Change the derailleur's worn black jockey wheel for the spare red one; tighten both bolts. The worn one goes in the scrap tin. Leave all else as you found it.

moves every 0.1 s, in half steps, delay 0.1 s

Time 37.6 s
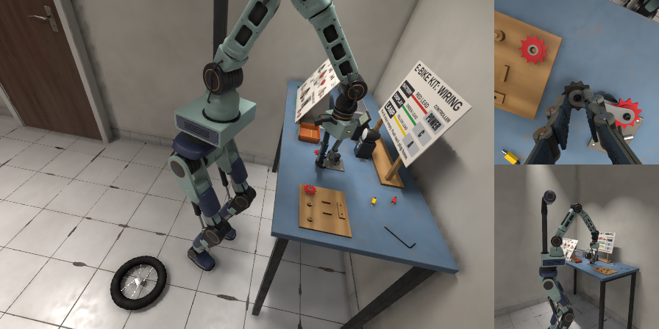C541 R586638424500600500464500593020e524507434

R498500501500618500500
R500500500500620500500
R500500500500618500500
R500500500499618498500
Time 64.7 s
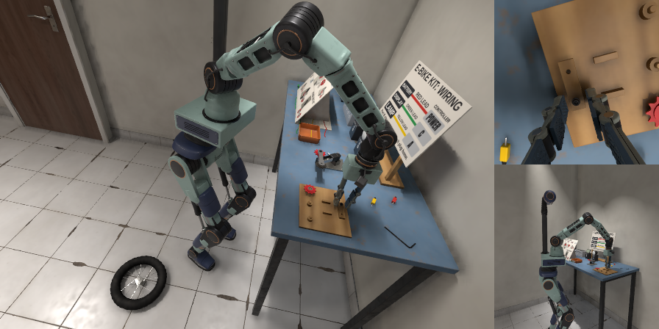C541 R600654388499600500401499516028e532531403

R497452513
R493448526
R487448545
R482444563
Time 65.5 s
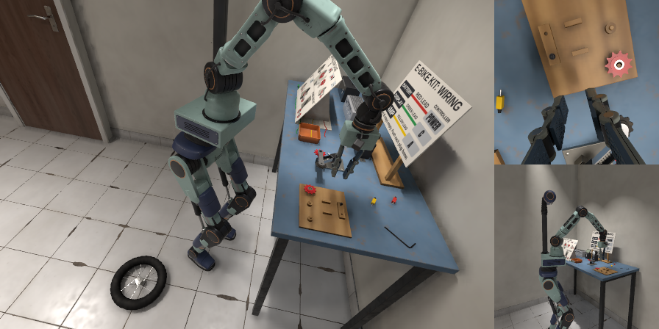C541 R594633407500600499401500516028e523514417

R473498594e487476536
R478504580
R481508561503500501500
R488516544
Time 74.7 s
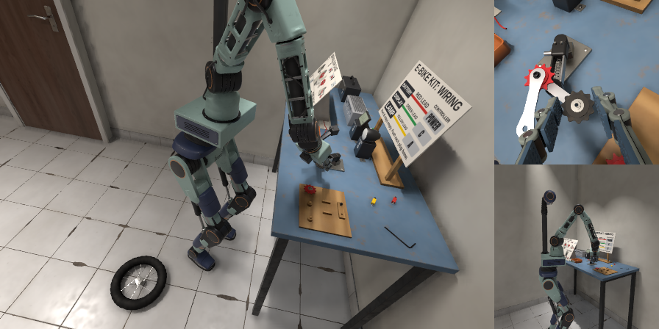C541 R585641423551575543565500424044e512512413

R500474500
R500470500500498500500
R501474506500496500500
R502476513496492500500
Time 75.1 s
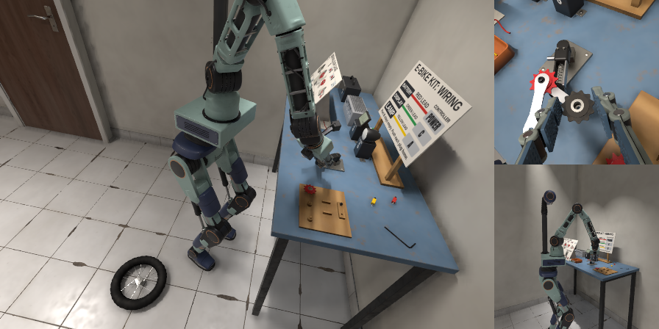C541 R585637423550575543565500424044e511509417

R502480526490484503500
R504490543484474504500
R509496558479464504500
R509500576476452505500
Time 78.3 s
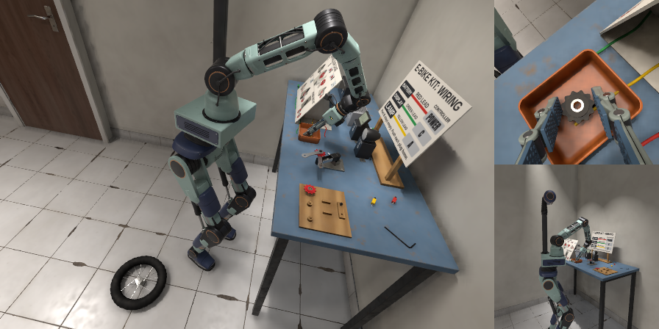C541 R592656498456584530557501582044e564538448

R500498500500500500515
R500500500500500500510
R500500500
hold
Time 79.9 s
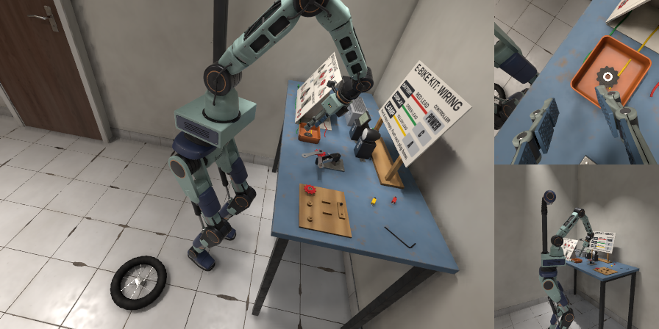C541 R585635477473590535581501559054e540514441

R457484401496550493500
R458486398499552494500
R462490396504556494500
R467494394508560494500
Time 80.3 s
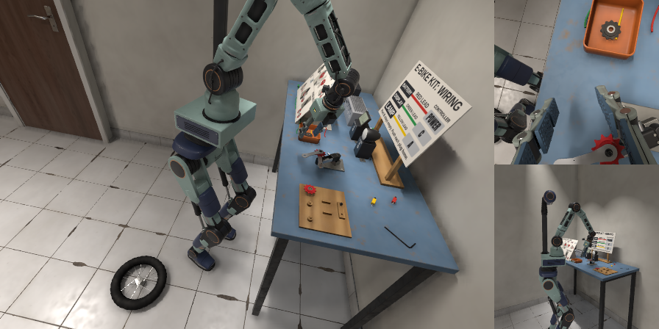C541 R576632456494592539597496524054e520504438

R472496395513562494500
R476500394517564494500
R480504392522566496500
R483510394525562496500
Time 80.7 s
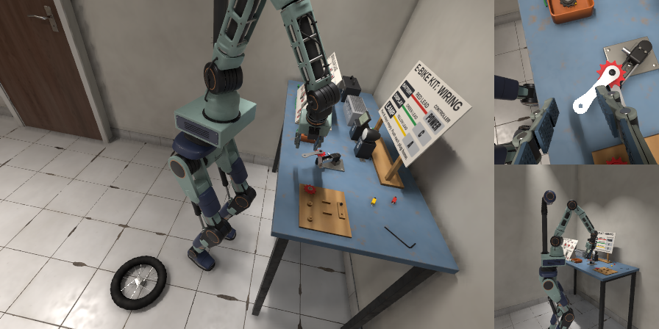C541 R570631432520587545596491475054e509502432

R485518394527558496500
R490530400523546497500
R495542409520532499500
R502552432511516499500
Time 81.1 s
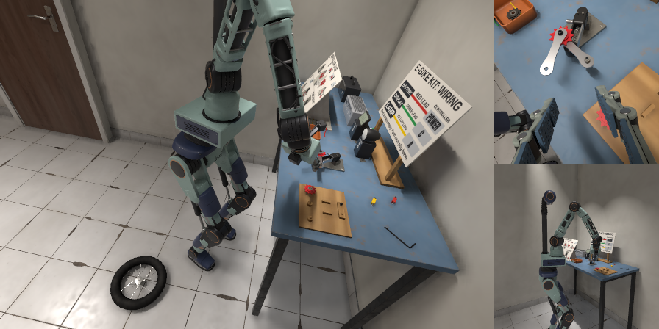C541 R566635409542577548577497436054e507509416

R506554454502506499500
R512546483
R514534502
R512520505
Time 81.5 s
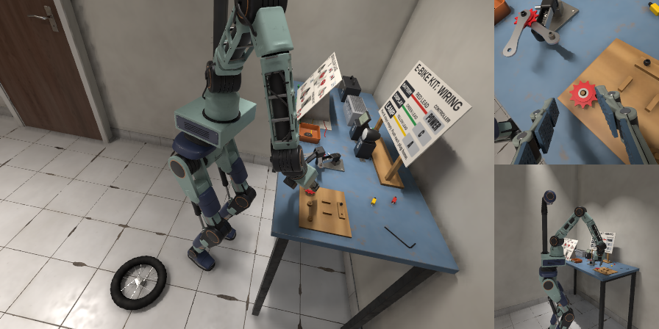C541 R568645398546574548572501430054e509519403

hold
hold
hold
hold
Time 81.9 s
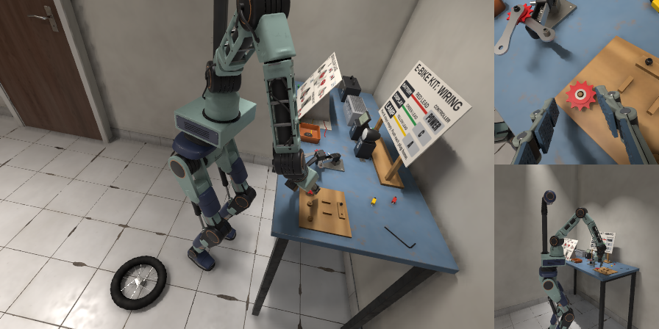C541 R569648399546575548572500430054e510520402

R510510506500502500509
R517520512
R520524513e505516484
R519522511
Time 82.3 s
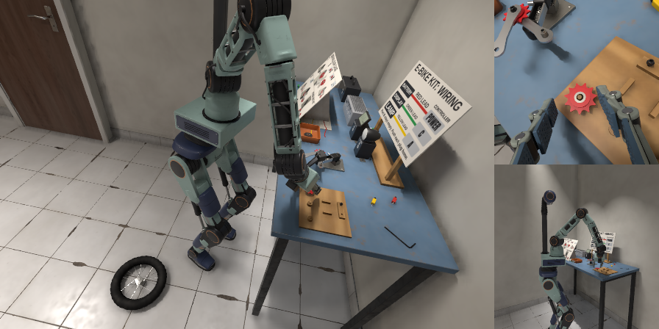C541 R571650400547575547571500430062e511521401

R513520509
R509516509
R504510504
hold
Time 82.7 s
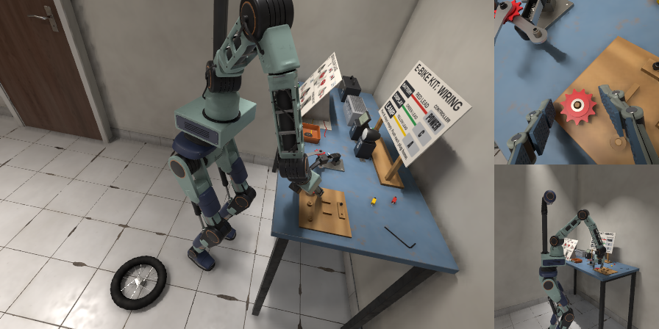C541 R574654402546575547571500430063e512524398

hold
hold
R500498500500500500475
hold
hold
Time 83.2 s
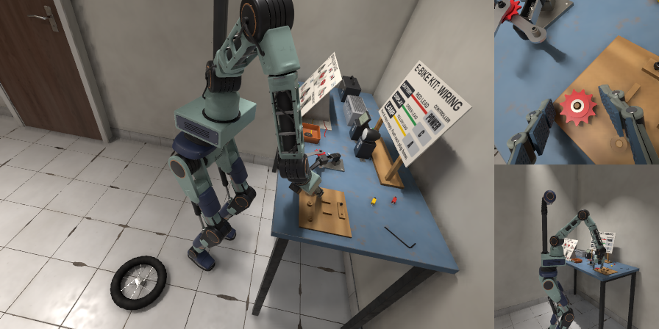C541 R574655402547575547571500430062e513525398

hold
hold
hold
R500496500500500500494
R500486500
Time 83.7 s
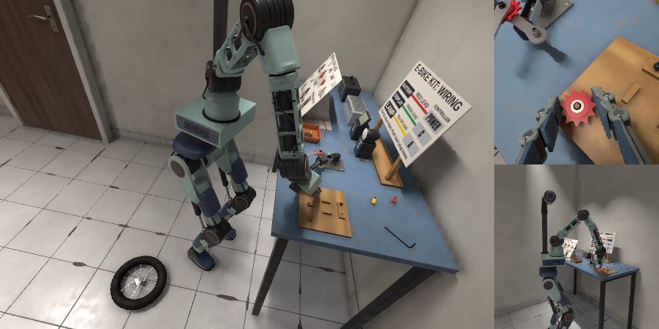C541 R574655402547575547571500430044e513525398

R500476500
R498472501
R501474502502500499500
R502474504
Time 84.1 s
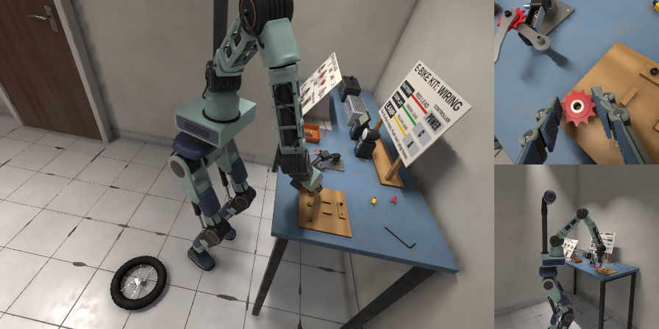C541 R574650402547575547571500430044e512521401

R504470504
R505466511500502500500
R511456517500506500500
R515446526500508500500
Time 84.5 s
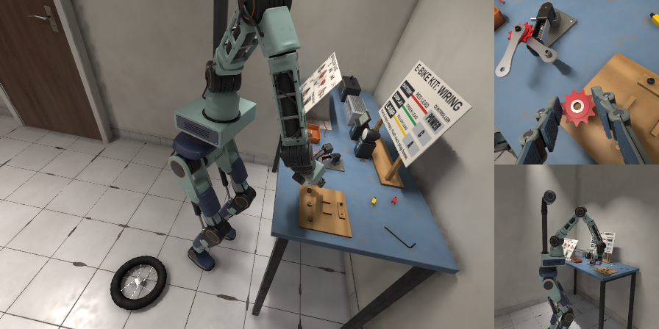C541 R575644404547574547571500429044e511517405

R524446539503508501500
R536456554504508503500
R538474559505504502500
R533494553505502502500
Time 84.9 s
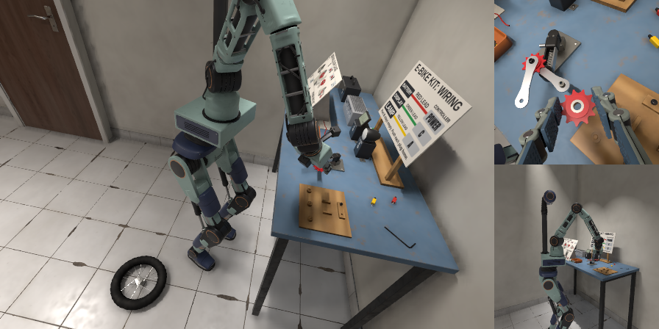C541 R580633412549575545566502425044e509509416

R523510538507502505500
R515518526509500509500
R504522513511500508500
R498522505511500508500
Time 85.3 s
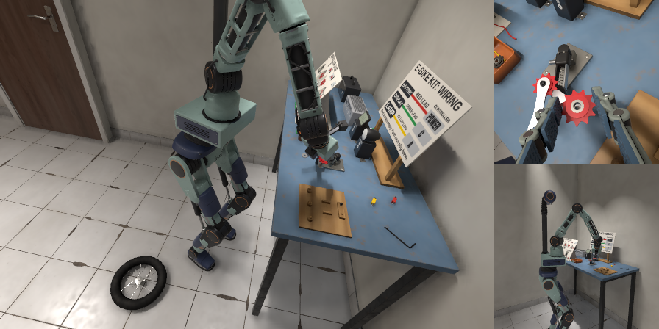C541 R586634421546574548565508425044e513510418

R497516504508500507500
R499508503
hold
hold
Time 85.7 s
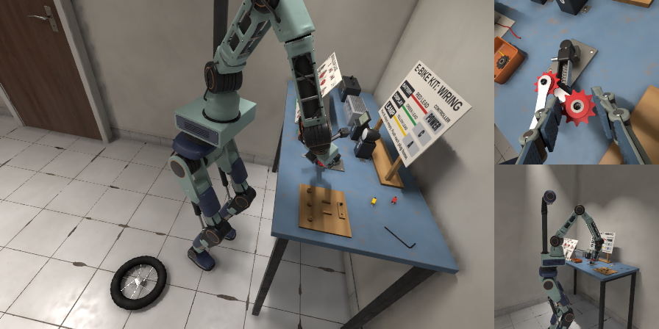C541 R585637422543573553565516425044e516513414

hold
R502504499
R504508500
R504510500500502500500
R501510502
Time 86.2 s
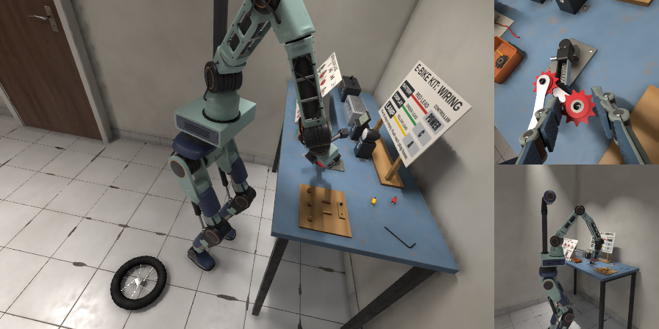C541 R586638422543573553565516425044e517513414

R497506504
R497504504
R496504504
R496504504497498499500
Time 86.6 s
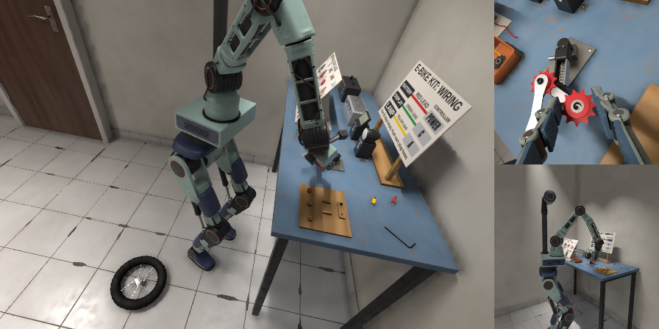C541 R586639422544573552564516425044e517514413

R497504504492500493500
R497506504486500489500
R497508504485498487500
R499510503487498491500
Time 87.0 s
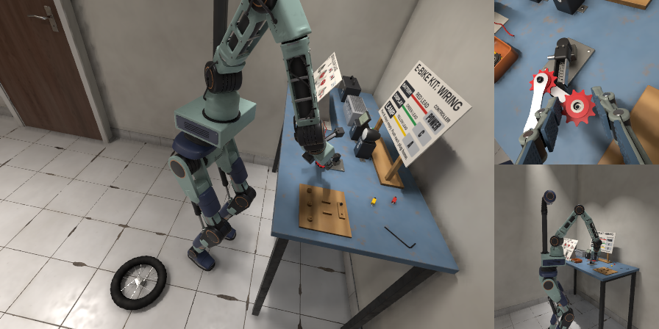C541 R585640423548574547564508424044e515512414

hold
R500510500496500500500
hold
hold
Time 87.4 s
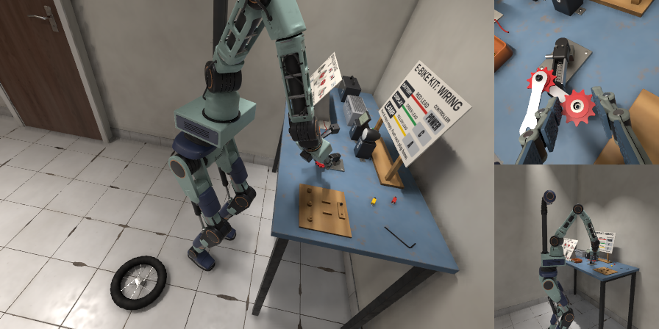C541 R585640423551574543565500424044e512511414

hold
hold
R500500500500500500514
R500500500500500500510
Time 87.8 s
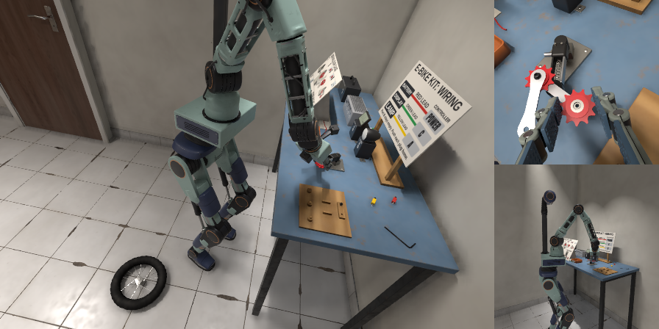C541 R585641423551575543565500424044e513512414

hold
hold
R496490496
R487472488500498500500
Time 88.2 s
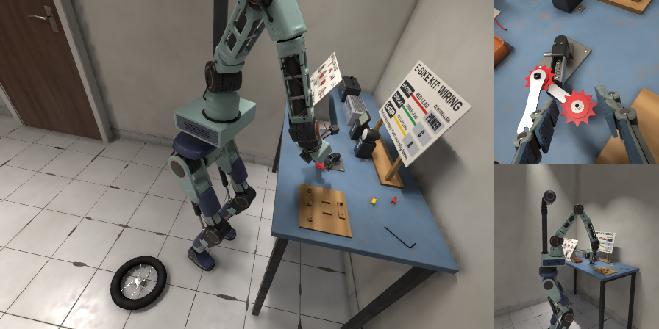C541 R585641423551575543565500424054e513512414

R483462488494490496500
R485466492483478493500
R489476501470466490500
R495486512462454486500
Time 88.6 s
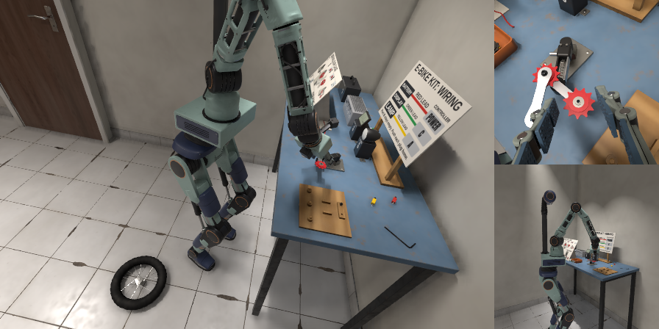C541 R582634421550576542571493429054e509507420

R497494517454442485500
R498498519452432484500
R499496521450424485500
R497496521451422487500
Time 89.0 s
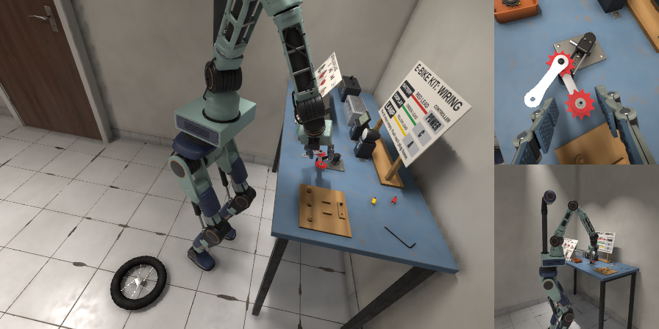C541 R581632424542583535590466472054e508503428

R500496522453422490500
R499496521455420491500
R500496522456416493500
R497496521460416495500
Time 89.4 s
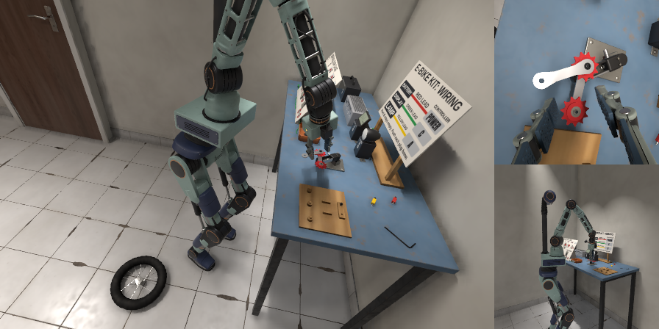C541 R581632429532591526583460540054e508500436

R498494523463416498500
R499494521465414502500
R499496521468414503500
R499498521471416505500
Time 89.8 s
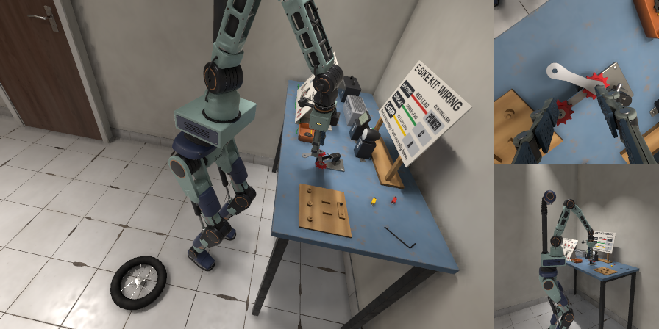C541 R580630434520597515538478590054e508499442

R498502519477424507500
R499508516481434507500
R499516512485450505500
R499524507491468504500
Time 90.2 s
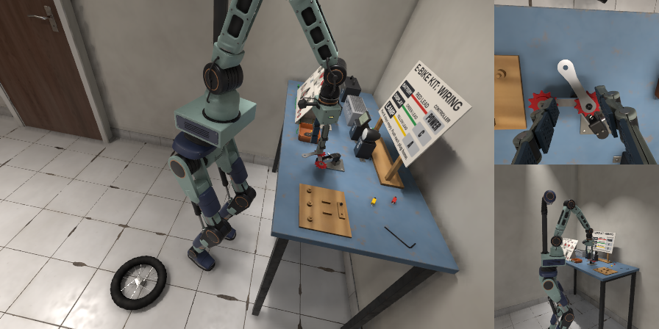C541 R580631438510599506481496598054e511499443

R498524505495482503500e519510484
hold
hold
hold
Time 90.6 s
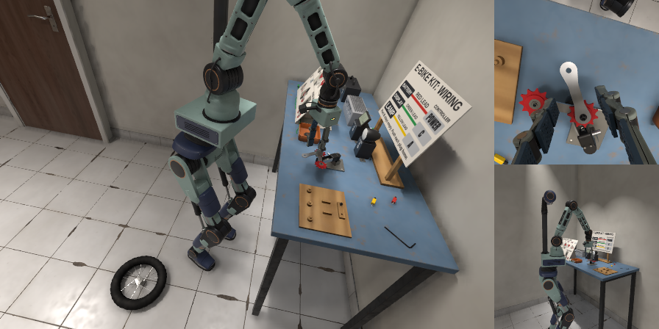C541 R580635439507600502465501594054e515501441

hold
R500508500503498501474
R499516498503494501500
R501518497
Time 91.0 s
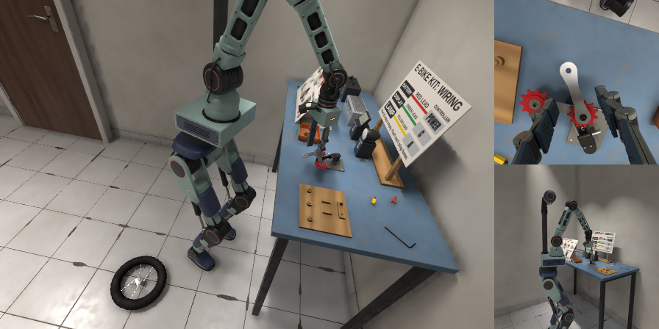C541 R579636439507600503465500593054e515501441

R500516500
R498516501
R500514500
R502510499
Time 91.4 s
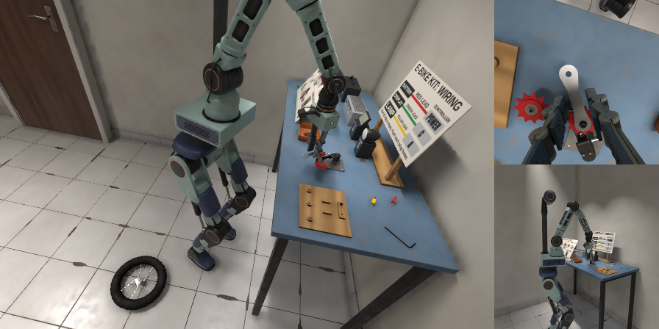C541 R579639439507600503463499593028e518503438

R500506500
R500504500
hold
hold
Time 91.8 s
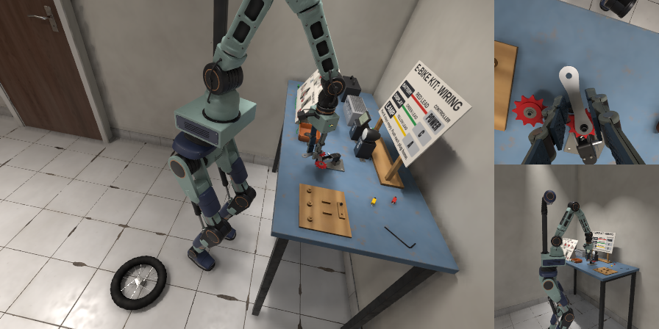C541 R579641439507600503463499593028e519503438

hold
R500500500500500500483
hold
hold
hold
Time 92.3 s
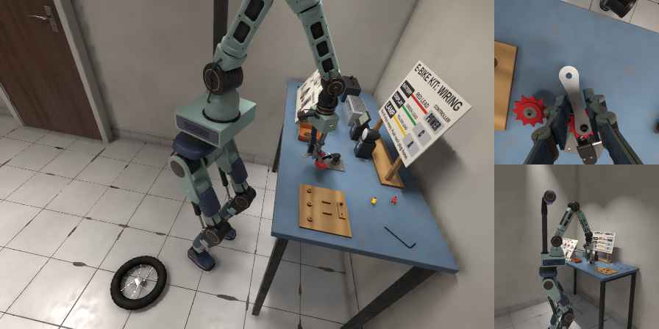C541 R580641439507600503463499593018e519503438

hold
hold
R502498499499498503500
R504494498495492512500
R504492496493482517500
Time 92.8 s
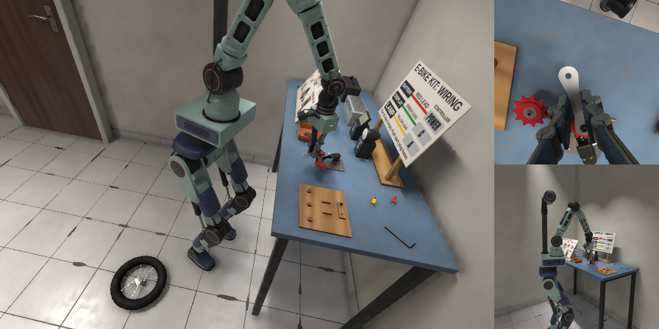C541 R580641439506600503462499593015e520504438

R508494494490470516500
R511496490492456511500
R512496487496446504500
R513498487500440500500
